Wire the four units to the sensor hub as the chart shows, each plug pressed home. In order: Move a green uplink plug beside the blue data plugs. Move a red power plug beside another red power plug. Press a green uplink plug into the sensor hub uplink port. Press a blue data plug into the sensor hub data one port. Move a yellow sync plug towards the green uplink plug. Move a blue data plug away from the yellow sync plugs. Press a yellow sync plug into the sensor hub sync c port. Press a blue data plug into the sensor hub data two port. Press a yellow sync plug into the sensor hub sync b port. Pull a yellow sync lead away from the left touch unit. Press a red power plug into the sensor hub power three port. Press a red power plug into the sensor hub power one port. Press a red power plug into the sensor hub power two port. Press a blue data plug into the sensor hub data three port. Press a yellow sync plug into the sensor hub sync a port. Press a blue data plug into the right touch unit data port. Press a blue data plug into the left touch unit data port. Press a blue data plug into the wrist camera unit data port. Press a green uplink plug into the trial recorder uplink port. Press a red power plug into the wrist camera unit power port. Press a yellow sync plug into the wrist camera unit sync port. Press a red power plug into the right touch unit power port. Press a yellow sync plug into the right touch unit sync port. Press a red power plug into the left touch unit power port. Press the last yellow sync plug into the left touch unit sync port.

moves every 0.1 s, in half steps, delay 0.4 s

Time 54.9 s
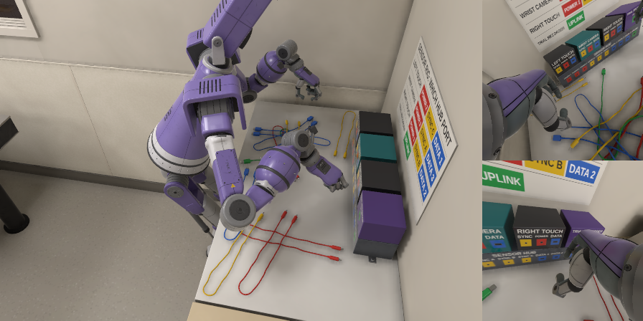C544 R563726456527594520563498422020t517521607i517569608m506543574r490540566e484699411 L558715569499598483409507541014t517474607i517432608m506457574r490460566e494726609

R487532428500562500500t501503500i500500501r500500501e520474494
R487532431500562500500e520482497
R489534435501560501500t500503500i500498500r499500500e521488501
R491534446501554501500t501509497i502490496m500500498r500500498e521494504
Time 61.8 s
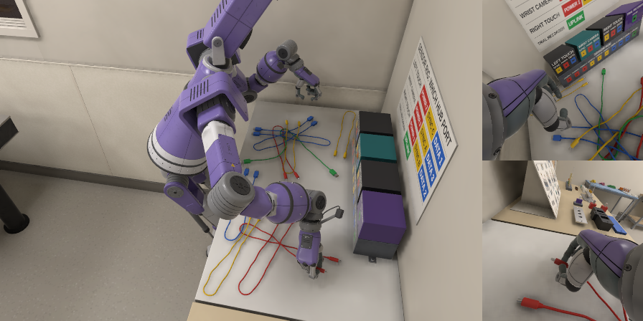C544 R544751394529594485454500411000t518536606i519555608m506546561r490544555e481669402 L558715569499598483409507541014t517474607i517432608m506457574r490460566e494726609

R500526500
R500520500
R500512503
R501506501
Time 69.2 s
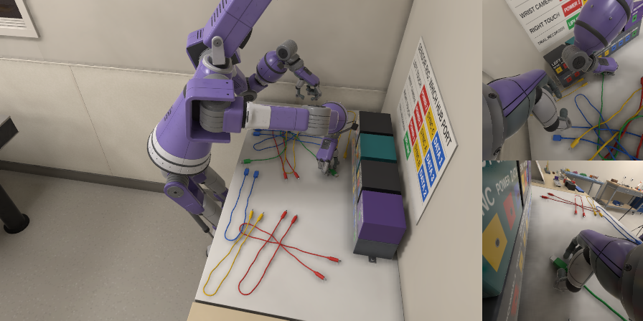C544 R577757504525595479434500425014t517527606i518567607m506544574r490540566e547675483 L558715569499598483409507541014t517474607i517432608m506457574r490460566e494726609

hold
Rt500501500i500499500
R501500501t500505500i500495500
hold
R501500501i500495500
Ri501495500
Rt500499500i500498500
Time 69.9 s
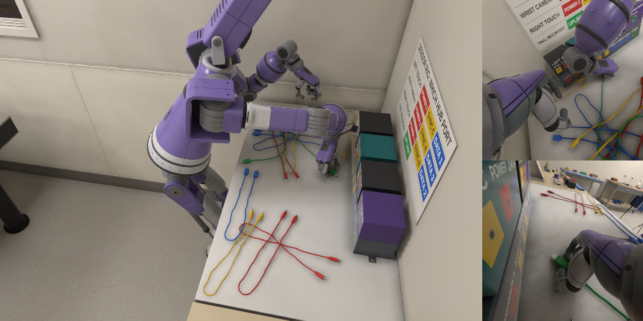C544 R577759504525595479434501425014t517527606i518567607m506544574r490540566e547676483 L558715569499598483409507541014t517474607i517432608m506457574r490460566e494726609

Rt501508496i502491495m500500498r500500498
R496494501t502517490i503484489m500500497r500500497
R489484503t503522488i505480487m500500497
R479462501500498500500t503520489i503481488m500500497r500500497
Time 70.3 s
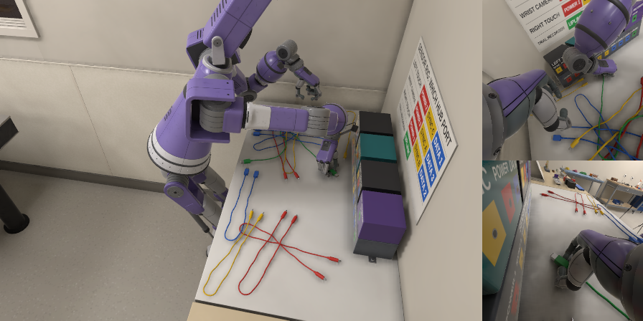C544 R577759504525595479434501425007t517531606i518562608m506544574r490540566e547676484 L558715569499598483409507541014t517474607i517432608m506457574r490460566e494726609

R470442496500496500500t504522488i503478486m500500497r500500497
R467428468500490500500m500500497
R472428432497486500500t504522486m500500497r500500497
R476448400497482500500i505478484m500500497
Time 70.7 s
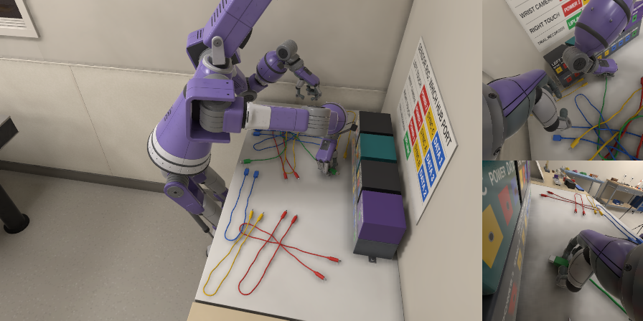C544 R575756505525594479434501425004t517533605i519561607m506544571r490540563e547674482 L558715569499598483409507541014t517474607i517432608m506457574r490460566e494726609

R477470378499480499500e479450388
R476488371499478499500m500500497r500501498
R476494371497480497500
R476500374496480499500
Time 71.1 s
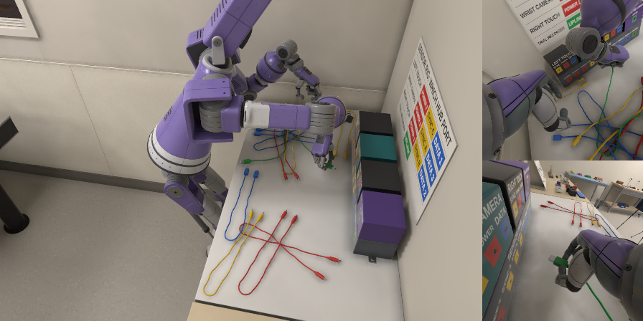C544 R570744499527594481439501420004t517533607i518560608m506544568r490540560e548664471 L558715570499598482409507541014t517474607i517432608m506457574r490460566e494726609

R476500371499480499500m500501498r500501499
R477504373499480499500e421506384
R481508377497480497500e401534379
R491520381497480497500r500501499e394552394
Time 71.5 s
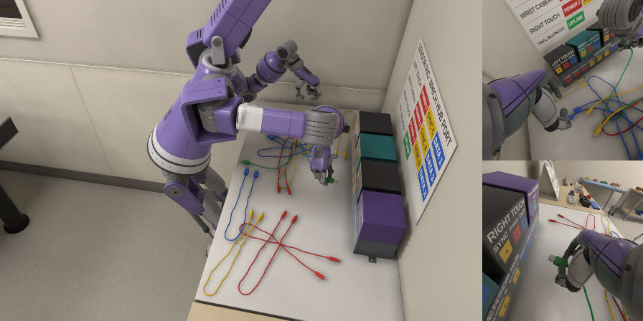C544 R565740473532594484452501412004t518533606i518560608m506544565r490541557e541656448 L558715569499598483409507541014t517474607i517432608m506457574r490460566e493726609

R504530388499480496500e397550417
R518540411497484497500e428544451
R528546441497490497500e472530483
R530540467499494499500e500516500
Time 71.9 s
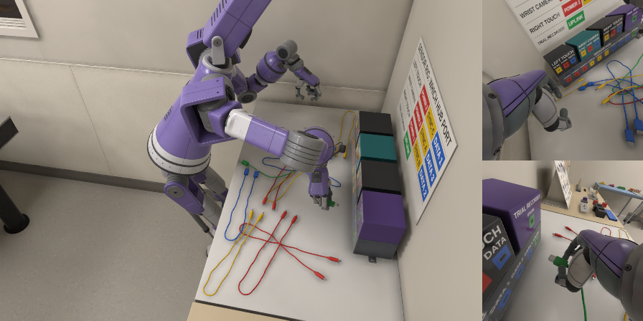C544 R560741444535593489468501405005t518533606i518560608m506545563r490542557e519660418 L558715569499598483409507541014t517474607i517432608m506457574r490460566e494726609

R523530486e511506506
R513514496500498497500e508504506
hold
R501502501500500500500
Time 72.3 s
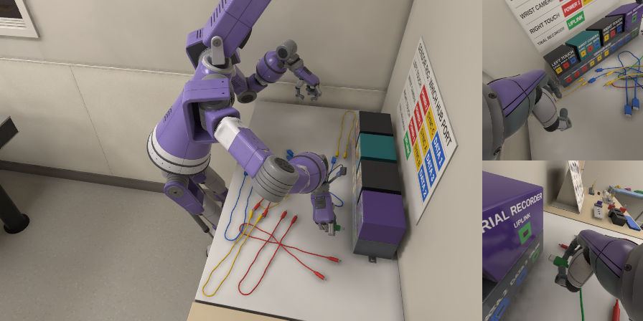C544 R563748429537592491477500403005t518533606i518560608m506545563r490543556e510665411 L557715569500598483409507541014t517474607i517432608m506457574r490460566e494726609

hold
hold
R506498497499494504500
R511496497497490508500
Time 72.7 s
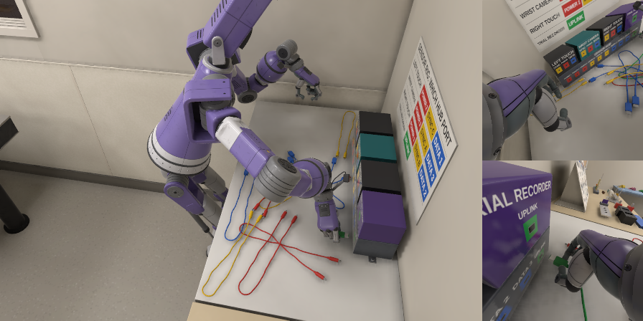C544 R566752427539592492478500402005t518533606i518560608m506545563r490543556e511667412 L558715569499598483409507541014t517474607i517432608m506457574r490460566e494726609

R516496496496488510500
R514498497496488510500e501504501
R510500496e500506500
R507500496e500506500
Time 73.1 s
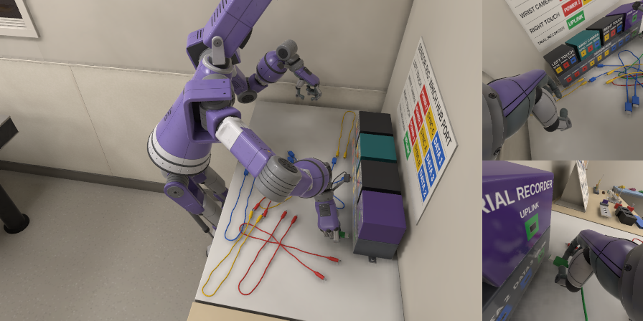C544 R567752426536593492481499402005t518533606i518560608m506545563r490543556e512666413 L558715569499598483409507541014t517474607i517432608m506457574r490460566e494726609

R507500499e500506500
R510498499
R508500497
R508498497
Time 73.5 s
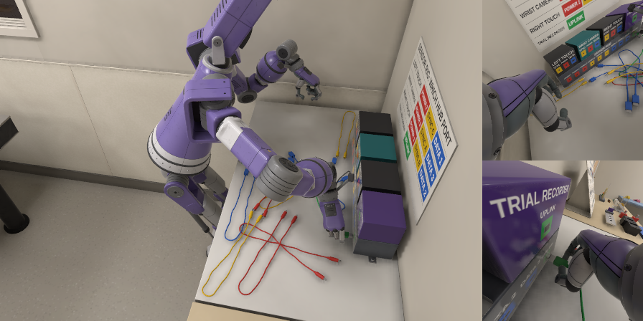C544 R569752426532594492487496401005t518533606i518560608m506545563r490543556e512667413 L558715569499598483409507541014t517474607i517432608m506457574r490460566e494726609

R507498499
hold
R504500499
hold
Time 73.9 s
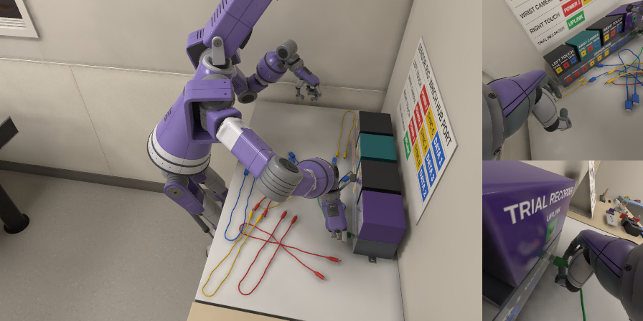C544 R571752425532594492487496401005t518533606i518560608m506545563r490543556e513667413 L558715569499598483409507541014t517474607i517432608m506457574r490460566e494726609

R504500499500502500500
R510498499500518500500
R514498497500534500500
R520496497500538500500
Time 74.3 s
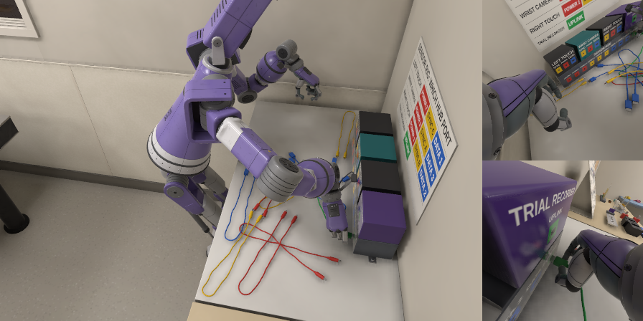C544 R571752425532595492487496401005t518533606i518560608m506545563r490543556e513667413 L557715569499598483409507541014t517474607i517432608m506457574r490460566e494726609

R520498494500530500500
R521498493
R524498493499506499500
hold
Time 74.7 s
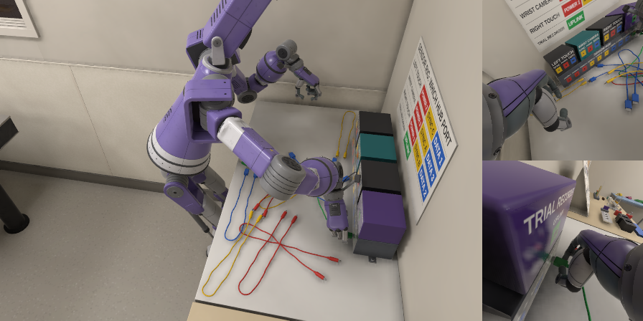C544 R572751425530595488473496404004t516533606i518561608m506545563r490543556e517668417 L557715570499598483409507541014t517474607i517432608m506457574r490460566e494726609

hold
hold
hold
hold
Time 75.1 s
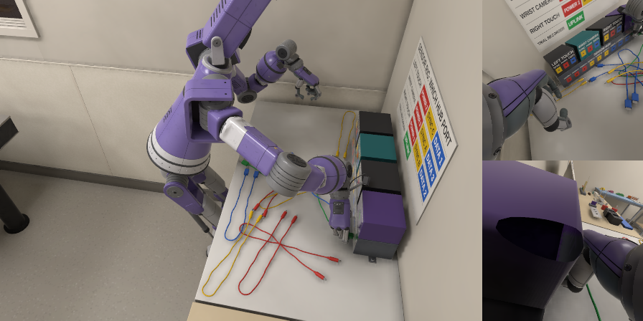C544 R574751425528595485463496407004t514534606i518561609m506545563r490543556e520669419 L557715570500598483409507541014t517474607i517432608m506457574r490460566e494726609

R504496499t506518490i504481487
R497496500t503507497i502492496
Rt500499500i500501500
R497496500
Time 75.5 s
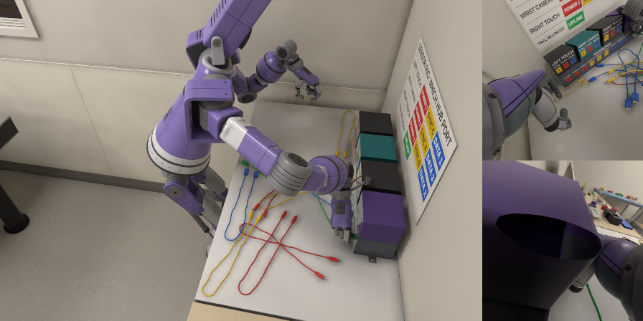C544 R574752425528595484463496407004t514534606i518561609m506545563r490543556e520669419 L557715570500598483409507541014t517474607i517432608m506457574r490460566e494726609

R496490501t499498500i499503500
R493484501500500497500t500497500
R483468503501500496500t499496499i499504499
R470454504500500494500t501497500m500499503r500499503
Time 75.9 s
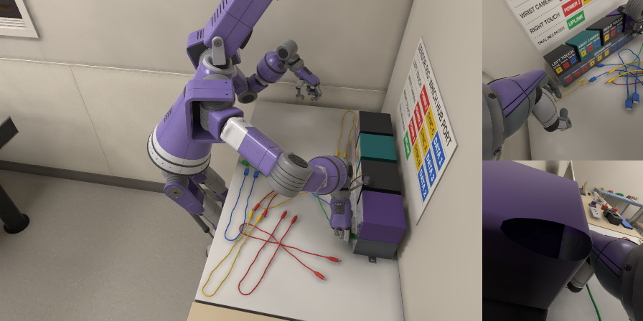C544 R574751425529595484463496407005t514533606i519561609m506545563r490543556e519669418 L558715569499598483409507541014t517474607i517432608m506457574r490460566e494726609

R456442510500500494500t502499500m500499507r500498506
R446438511501500496500t503500501m500499509r500498508
R449446511504500496500t503500500
R456458510m500500505r500499504
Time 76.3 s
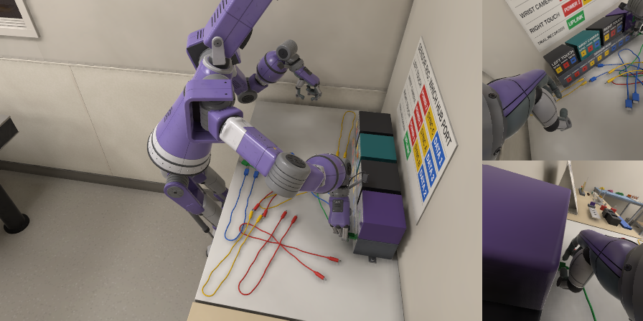C544 R572746425531594485463497407011t513529606i518565608m506545563r490543556e515666415 L558715569499598483409507541014t517474607i517432608m506457574r490460566e494726609

R475476506i500499500
Rr500500502
hold
R500502500500500500500r500500501
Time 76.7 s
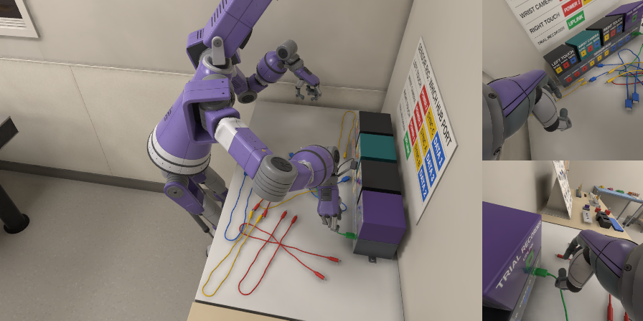C544 R561734427535593486463500407011t517528606i517566608m506543572r490541564e506663409 L558715569499598483409507541014t517474607i517432608m506457574r490460566e494726609

hold
R500500503t500498500i500502499
R507502524500494500500m500500501
R516504549501486501500i500502500e537492520
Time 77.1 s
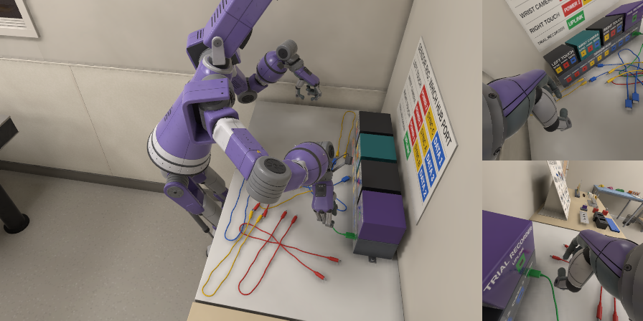C544 R560732428534593486463500407011t517528606i517566608m506543574r490540566e505663409 L558715569499598483409507541014t517474607i517432608m506457574r490460566e494726609

R527506581500480503500
R534506605500478503500
R538508620500476503500
R538508623501476501500
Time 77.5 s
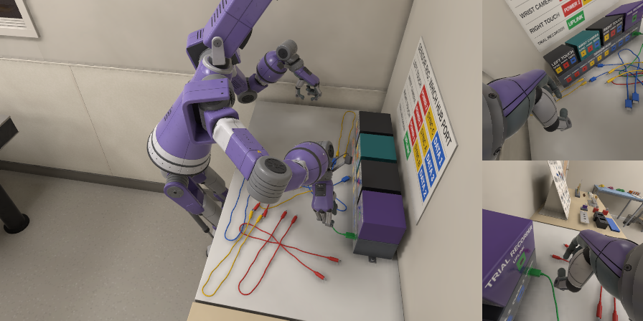C544 R560733430535593487464500407013t517527606i517567607m506543574r490540566e506663409 L557715569499598483409507541014t517474607i517432608m506457574r490460566e494726609

R538508623501476501500
R538508623501476501500
R540512624500476503500e568492602
R536516617500478503500e558486603
